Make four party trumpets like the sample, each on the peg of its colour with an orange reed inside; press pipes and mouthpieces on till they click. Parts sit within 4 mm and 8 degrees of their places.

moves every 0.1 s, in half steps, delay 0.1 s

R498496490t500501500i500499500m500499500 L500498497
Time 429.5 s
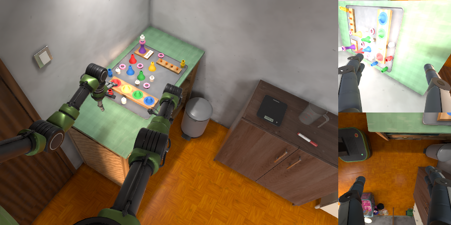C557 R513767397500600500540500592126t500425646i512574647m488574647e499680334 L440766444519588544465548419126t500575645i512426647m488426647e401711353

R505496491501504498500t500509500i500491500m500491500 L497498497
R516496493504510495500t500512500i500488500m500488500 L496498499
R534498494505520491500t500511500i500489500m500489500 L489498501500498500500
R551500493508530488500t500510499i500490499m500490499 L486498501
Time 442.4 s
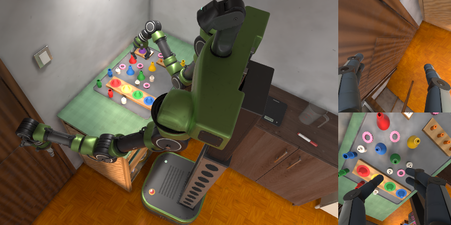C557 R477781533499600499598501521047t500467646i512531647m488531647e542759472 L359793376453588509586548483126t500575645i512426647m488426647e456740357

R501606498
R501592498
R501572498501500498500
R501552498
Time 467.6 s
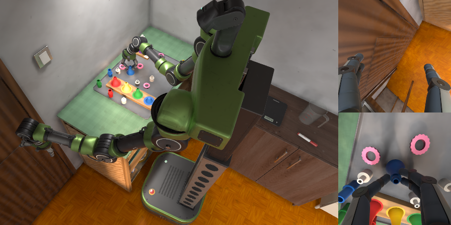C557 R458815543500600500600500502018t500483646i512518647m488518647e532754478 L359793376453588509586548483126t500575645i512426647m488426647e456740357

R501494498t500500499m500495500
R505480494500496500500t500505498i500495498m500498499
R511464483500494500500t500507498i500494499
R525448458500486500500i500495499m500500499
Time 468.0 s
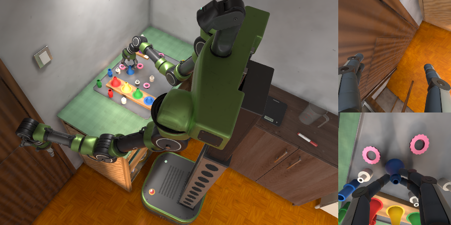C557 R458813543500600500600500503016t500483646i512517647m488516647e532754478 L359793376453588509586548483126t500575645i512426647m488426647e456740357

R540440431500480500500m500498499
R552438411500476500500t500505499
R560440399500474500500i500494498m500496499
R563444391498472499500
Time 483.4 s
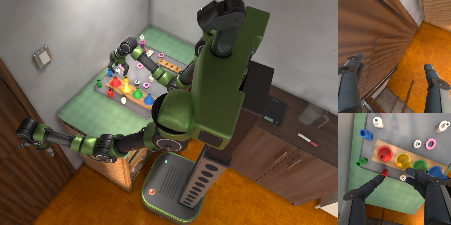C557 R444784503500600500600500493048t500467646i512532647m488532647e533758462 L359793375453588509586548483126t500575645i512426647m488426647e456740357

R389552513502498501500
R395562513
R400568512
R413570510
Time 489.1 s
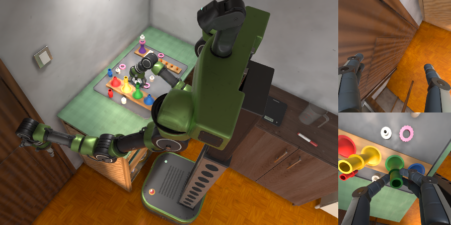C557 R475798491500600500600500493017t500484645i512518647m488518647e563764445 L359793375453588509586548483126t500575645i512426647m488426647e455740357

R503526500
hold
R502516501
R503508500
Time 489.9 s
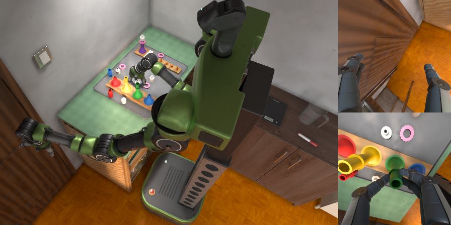C557 R475798491500600500600500494018t500484645i512519647m488518647e563764445 L359794375453588509586548483126t500575645i512426647m488426647e455740357

hold
R503498500t500503499i500497499m500496499
R503496500t500495501i500504500m500503500
Rt500487501i500511500m500511500
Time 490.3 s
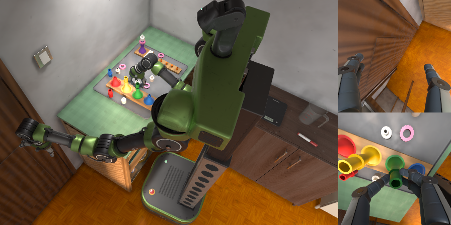C557 R475798491500600500600500494018t500483645i512519647m488518647e563764445 L359793375453588509586548483126t500575645i512426647m488426647e455740357

Rt500485500i500513500m500514500
R503494500t500488500
R503488500
R503474500
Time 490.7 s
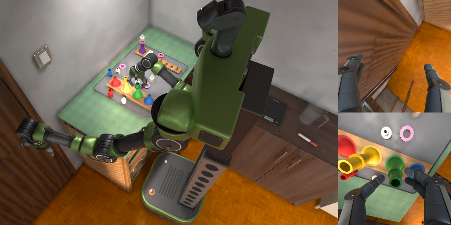C557 R475798491500600500600500494045t500469646i512530647m488531647e563764445 L359793375453588509586548483126t500575645i512426647m488426647e455740357

R500458500
R492438501500498500500
R480428499
R457438498500496500500
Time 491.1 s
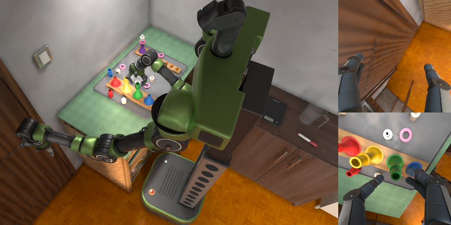C557 R474790491500600500600500494047t500467646i512532647m488532647e562764446 L359793375453588509586548483126t500575645i512426647m488426647e455740357

R433460496500496500500
R409492496500494500500
R395518494
R389540495499494502500
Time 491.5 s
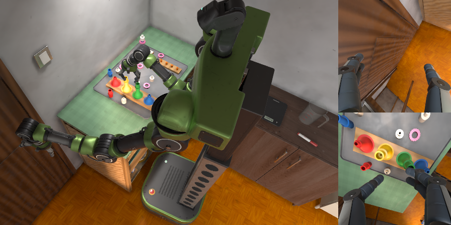C557 R462784491500600501600500497047t500467646i512532647m488532647e551763452 L359793375453588509586548483126t500575645i512426647m488426647e455740357

R392554495499494502500
R396564496499494502500
R402570495
R417570495500496503500
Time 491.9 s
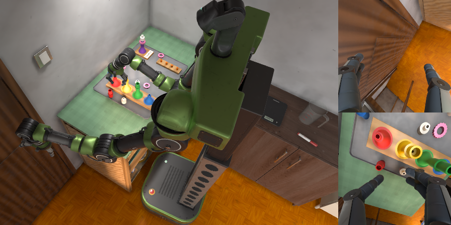C557 R443794490501600500600499500047t500467646i512532647m488532647e538761456 L359793375453588509586548483126t500575645i512426647m488426647e456740357

R433566496500496503500
R457556498500496503500
R477544499
R493526499
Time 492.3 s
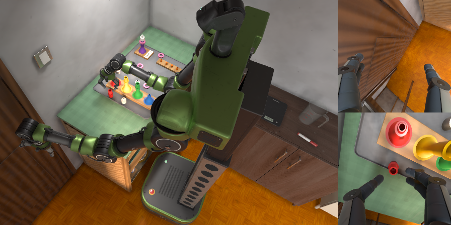C557 R431805489501600500600499502047t500467646i512532647m488532647e530758459 L359793375453588509586548483126t500575645i512426647m488426647e456740357

R500512500
hold
hold
hold
R502516501t500505500i500495500m500494500
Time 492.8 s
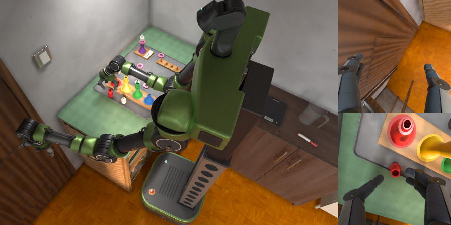C557 R431807489500600500600500503047t500467646i512532647m488532647e529758459 L359793375453588509586548483126t500575645i512426647m488426647e456740357

R502532501
R502544501t500505500i500495500
R503544500t500505500i500495500m500494500
R503536500t500505500i500495500m500494500
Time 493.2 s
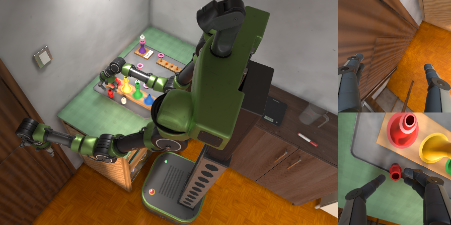C557 R431812489500600500600500503038t500472646i512527647m488527647e529758459 L359793375453588509586548483126t500575645i512426647m488426647e456740357

R503526500t500505500i500495500m500494500
Rt500505500i500495500m500494500
Rt500505500i500495500m500494500
Rt500505500i500495500m500494500
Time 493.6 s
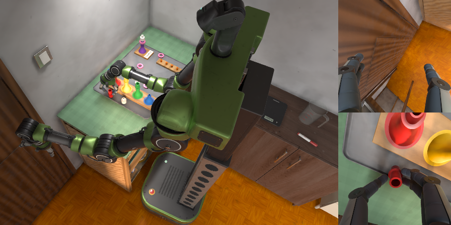C557 R431817489500600500600500503027t500478646i512522647m488520647e529758459 L359793375453588509586548483126t500575645i512426647m488426647e456740357

Rt500505500i500495500m500494500
Rt500505500i500495500m500494500
R501492498t500500499i500495500m500499499
R501478498t500504498i500498499m500496498
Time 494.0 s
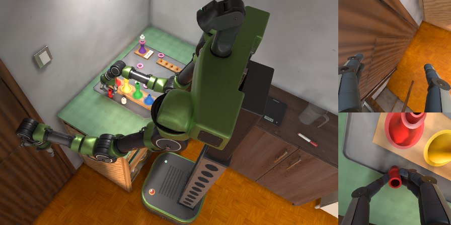C557 R431817489500600500600500503018t500482646i512517647m488516648e529758459 L359793375453588509586548483126t500575645i512426647m488426647e456740357

R502460501t500506498i500496498m500495498
R505434510i500497498
R507414519
R511400536501500498500
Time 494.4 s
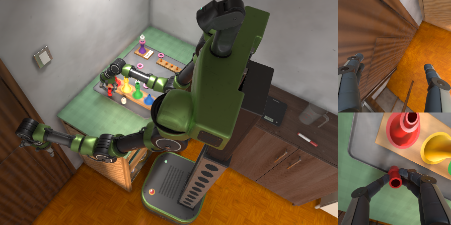C557 R431811490500600500600500503017t500482645i512517647m488516647e530758459 L359793375453588509586548483126t500575645i512426647m488426647e456740357

R514402554
R520416572
R523434585
R524462583
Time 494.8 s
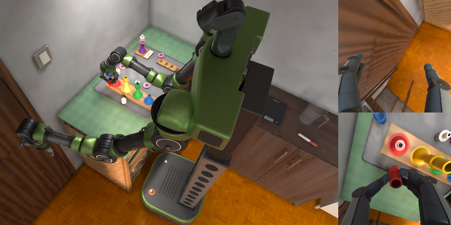C557 R433795498500600500600500503017t500483645i512518647m488517648e528757462 L359793375453588509586548483126t500575645i512426647m488426647e456740357

R520486572
R517510548
R511520527
hold
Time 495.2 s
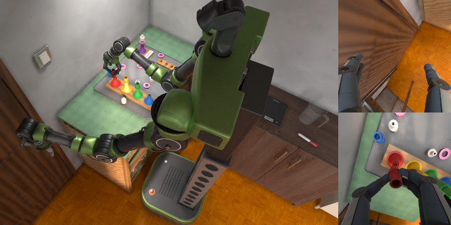C557 R436791510500600500600500503017t500483645i512518647m488517648e526755467 L359793376453588509586548483126t500575645i512426647m488426647e456740357

R503508503
hold
hold
hold
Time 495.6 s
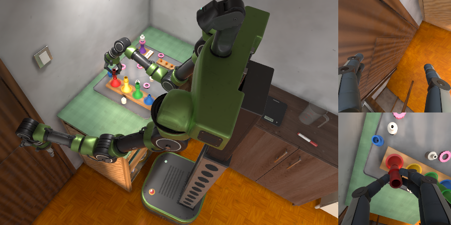C557 R437794512500600500600500503017t500483645i512518647m488517648e526755468 L359793375453588509586548483126t500575645i512426647m488426647e456740357

R501502498
R503506497
R504512498
R504516498
R502522501
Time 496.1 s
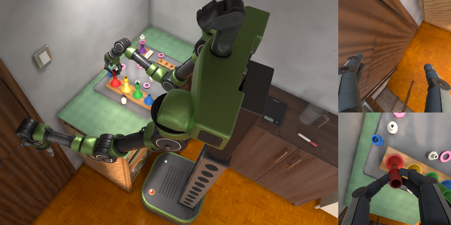C557 R437795512500600500600500503017t500483645i512518647m488517648e527755467 L359793375453588509586548483126t500575645i512426647m488426647e456740357

R500526500
R500526500
R501526498
R501526498
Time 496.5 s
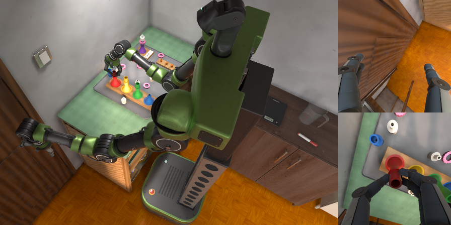C557 R436798512500600500600500503017t500483645i512518647m488517647e527755467 L359793375453588509586548483126t500575645i512426647m488426647e456740357

hold
R503516500
R503508500
R503504500
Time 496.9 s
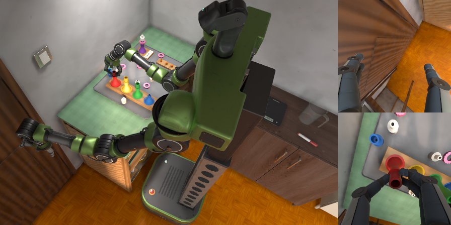C557 R436798512500600501600500503017t500483645i512518647m488517647e526755468 L360793375453588509586548483126t500575645i512426647m488426647e455740357

R503500500
R504498498
hold
hold
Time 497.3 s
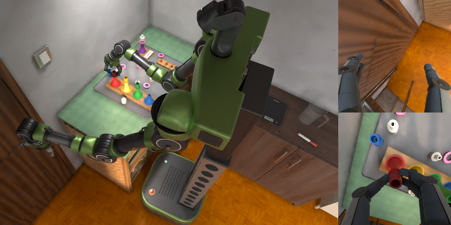C557 R436798512501600500600499503018t500483645i512518647m488517647e527755468 L359793375453588509586548483126t500575645i512426647m488426647e455740357

hold
Rt500502499i500498499m500497499
R503498500t500501500i500501500m500500499
Rt500498500i500502500m500502500
Rt500497500i500503500m500503500
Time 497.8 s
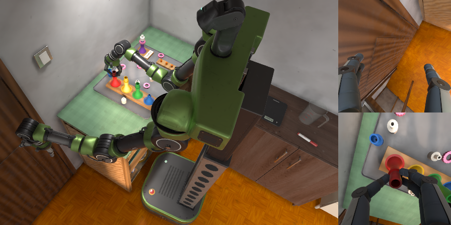C557 R436798512501600500600499503019t500482646i512519647m488518647e527756467 L359793375453588509586548483126t500575645i512426647m488426647e456740357

R503494500t500496500i500504500m500504500
R503488500t500492500i500508500m500509500
R503474500t500487500i500512500m500513500
R500460500i500509500
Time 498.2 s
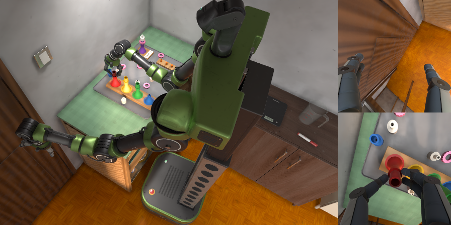C557 R436797512500600500600499503030t500476646i512524647m488524647e527756467 L359793375453588509586548483126t500575645i512426647m488426647e456740357

R496442507499496502500
R490434518499494502500m500502500
R478440539500490500500
R468462557500490500500
